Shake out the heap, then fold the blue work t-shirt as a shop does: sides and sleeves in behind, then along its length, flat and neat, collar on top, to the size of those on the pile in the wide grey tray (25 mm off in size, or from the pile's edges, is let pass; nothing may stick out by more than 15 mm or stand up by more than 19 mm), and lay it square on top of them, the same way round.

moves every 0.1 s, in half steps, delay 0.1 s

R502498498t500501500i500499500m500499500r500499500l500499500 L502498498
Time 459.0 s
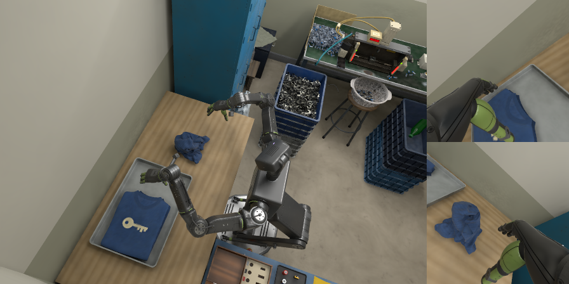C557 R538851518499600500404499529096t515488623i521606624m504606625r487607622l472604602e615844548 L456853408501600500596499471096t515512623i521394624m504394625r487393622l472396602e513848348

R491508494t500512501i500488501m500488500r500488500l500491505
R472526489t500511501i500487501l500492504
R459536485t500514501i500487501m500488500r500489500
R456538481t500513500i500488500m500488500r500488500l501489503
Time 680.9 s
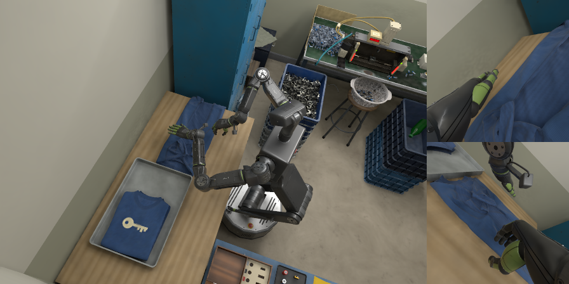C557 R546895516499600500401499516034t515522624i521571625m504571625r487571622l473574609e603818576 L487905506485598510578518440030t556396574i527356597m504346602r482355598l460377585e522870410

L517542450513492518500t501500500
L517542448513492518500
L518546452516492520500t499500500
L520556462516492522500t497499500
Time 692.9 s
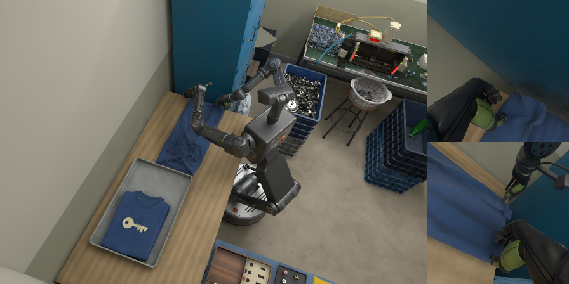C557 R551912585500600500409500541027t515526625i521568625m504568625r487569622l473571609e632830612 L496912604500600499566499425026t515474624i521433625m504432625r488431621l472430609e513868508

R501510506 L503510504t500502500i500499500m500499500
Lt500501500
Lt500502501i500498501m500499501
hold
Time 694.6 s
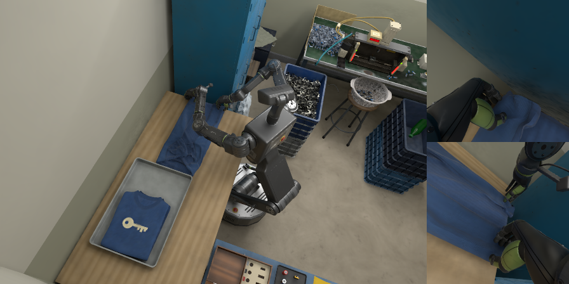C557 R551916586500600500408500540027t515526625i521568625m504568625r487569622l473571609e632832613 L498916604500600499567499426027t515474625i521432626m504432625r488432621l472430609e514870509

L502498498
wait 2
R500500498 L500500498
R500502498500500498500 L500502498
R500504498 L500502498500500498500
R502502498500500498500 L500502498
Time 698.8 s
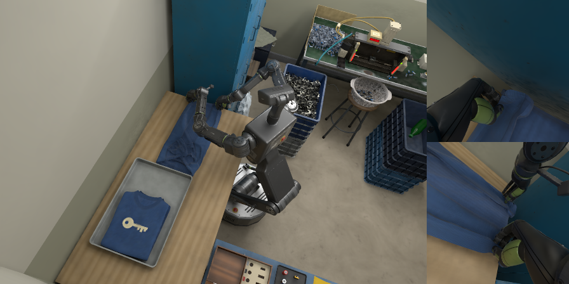C557 R549918587501600500409501540000t517545621i522560625m504558625r487554621l472556609e630833612 L500919603501600499567499426000t516456621i520441626m504442625r487446622l472446609e515872508

R498486488t502524488r500499500 L498484490
R495472483m501491496 L496468487t503475487
R494460481i497480492r500499500l500499500 L495456485r500501500
R496458480t502524487r500499500 L495456483
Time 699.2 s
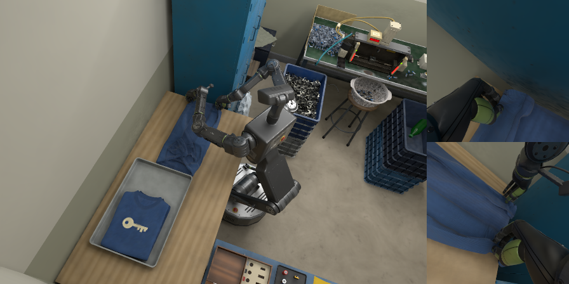C557 R549913585501600499409501540000t517545622i523560626m504557625r487553621l472555609e629830612 L499914601501600498567498426000t516456622i519441626m504442625r487447621l472446609e512870506

R494458477r500499500 L494456481500502500500
R491460475 L492456479500504500500
R491458475 L490456475m501510496
R491458475 L491458475502504502500
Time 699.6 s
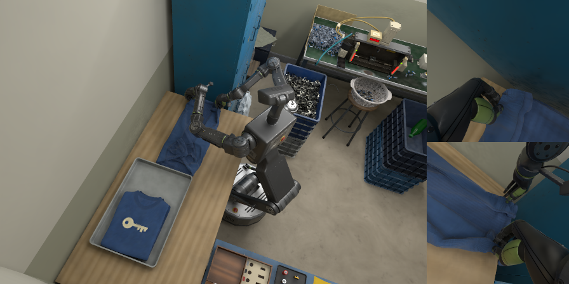C557 R547904580501600499408502540000t517545622i522560626m504557625r487552621l472554609e628824610 L498905597501600499566498425000t516456622i519441626m504442625r487448622l472446609e508867503

R491458475 L491458475
R491460473 L491458475500504500500
R491458473e485470486 L491458475500504500500l501501500
R491458473500498502500e487468486 L491456475e480480481
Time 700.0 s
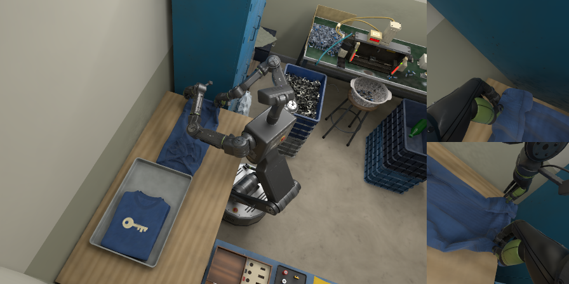C557 R545896575501600499408501540000t517545622i522560626m504557625r487552621l472554609e625818608 L496896592500600500564500423000t516456622i519441626m504442626r487448621l472446609e504865498

R490456469 L491456471500502500500
R488456468500498500500 L490456467500504500500
R488456466 L488456466
R487454464500498500500 L488454466500502500500
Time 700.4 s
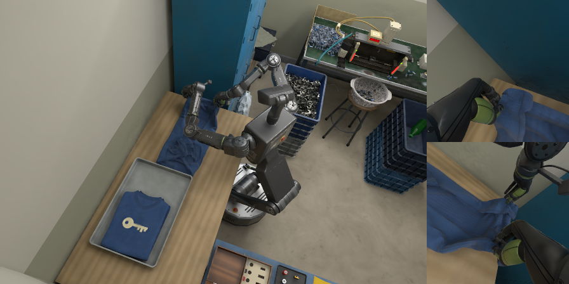C557 R543886568501600500408501539000t517545622i522561626m504557625r487552621l472554609e622812604 L493887586500600500562500422000t516456622i519441626m504442626r487448621l473447609e500861493

R488454466500498500500 L490454467500502500500
R488454466500498500500 L488454468500502500500
R488454466500496500500 L490456467
R490460469 L491460471500502500500
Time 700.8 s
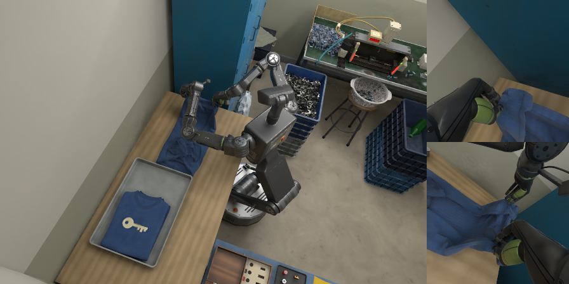C557 R540877560501600500407501537000t517545622i522561626m504557625r487552621l472554609e619806600 L490878579500600500561500421000t516456622i519441626m504442626r487448621l473447609e497858488

R495476483 L495476483
hold
hold
hold
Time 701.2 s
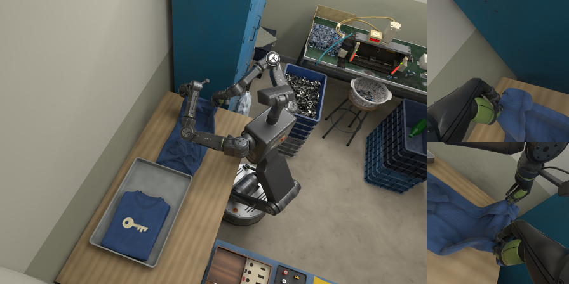C557 R539874558501600500407501537000t517545622i522561626m504557625r487552621l472554609e618805599 L489875576500600500561500421000t516456622i519441626m504442626r487448621l473447609e496856487

L504498499
hold
R504500499 L504498499
hold
hold
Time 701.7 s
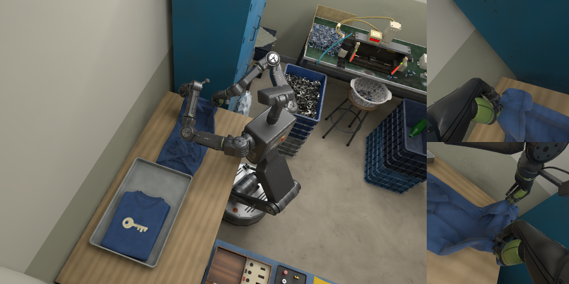C557 R539874558501600500407501537000t517545622i522561626m504557625r487552621l472554609e618805599 L490875577500600500561500421000t516456622i519441626m504442626r487448621l473447609e496856487

hold
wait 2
R505490493 L500488498
R506482487 L493480495
R505478483 L491478494
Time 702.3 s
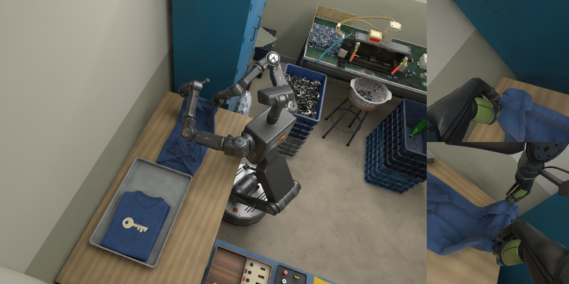C557 R539873557501600500407501537000t517545622i522561626m504557625r487552621l472554609e618804599 L489873576500600500561500421000t516456622i519441626m504442626r487448621l473447609e496856487

R505480483 L491480494
L495486497
hold
hold
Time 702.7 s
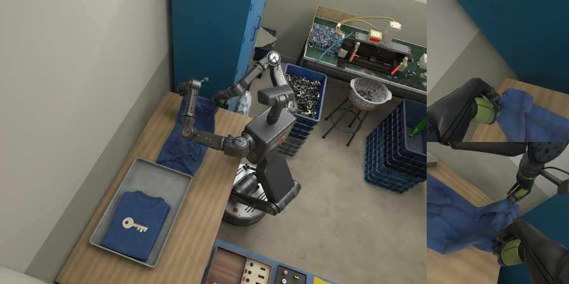C557 R540870555501600500407501537000t517545622i522561626m504557625r487552621l472554609e618802598 L487871576500600500561500421000t516456622i519441626m504442626r487448621l473447609e496854487

hold
hold
B499502500
B495510500
B489523500
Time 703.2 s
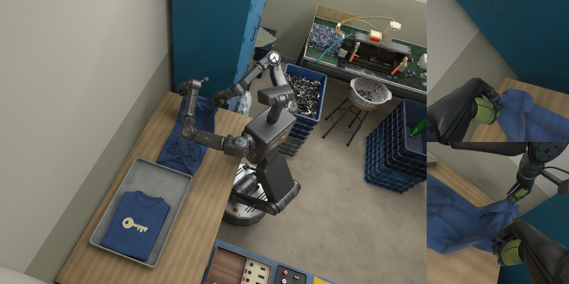C557 R540871555501600500407501537000t517545622i522561626m504557625r487552621l472554609e617803596 L487871575500600500561500421000t516456622i519441626m504442626r487448621l473447609e495854485

B483535500
B479545500
B476552500
B474555500
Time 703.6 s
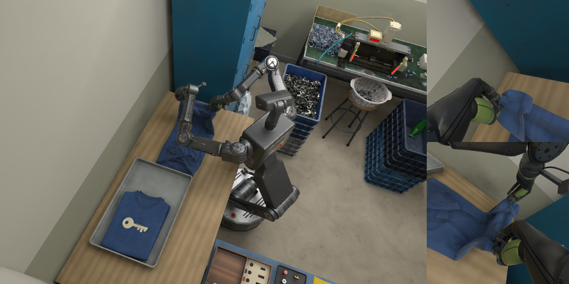C557 R533870538501600500407501537000t517545622i522561626m504557625r487552621l472554609e609802577 L481871558500600500561500421000t516456622i519441626m504442626r487448621l473447609e488854466

R502498502 B475552500
B477547500
B481539500
B486528500
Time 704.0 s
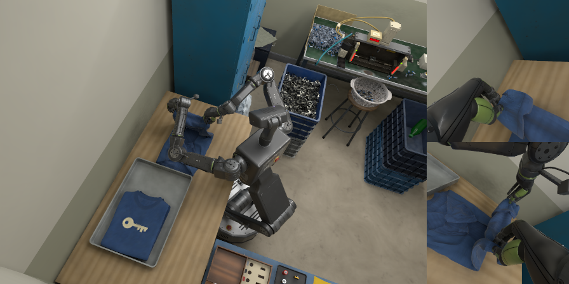C557 R525870514501600500407501537000t517545622i522561626m504557625r487552621l472554609e602803555 L472871535500600500561500421000t516456622i519441626m504442626r487448621l473447609e480854445

B493515500
hold
hold
hold
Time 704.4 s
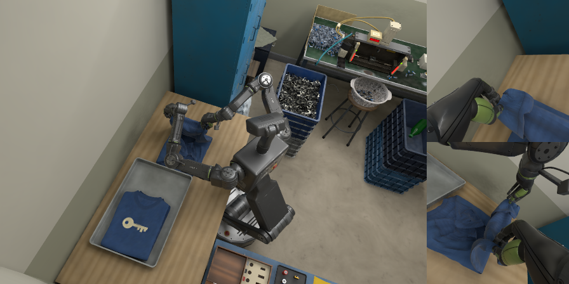C557 R523870509501600500407501537000t517545622i522561626m504557625r487552621l472554609e601803552 L470871529500600500561500421000t516456622i519441626m504442626r487448621l473447609e479854441

hold
hold
hold
hold
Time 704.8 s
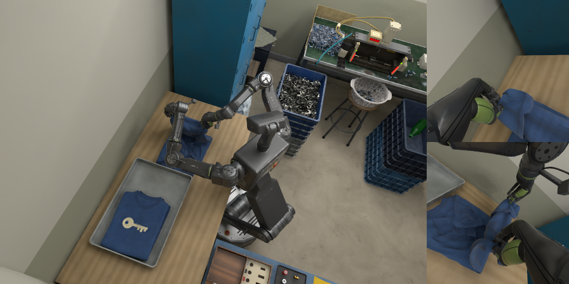C557 R523870509501600500407501537000t517545622i522561626m504557625r487552621l472554609e601802552 L471871530500600500561500421000t516456622i519441626m504442626r487448621l473447609e479854441

hold
hold
hold
hold
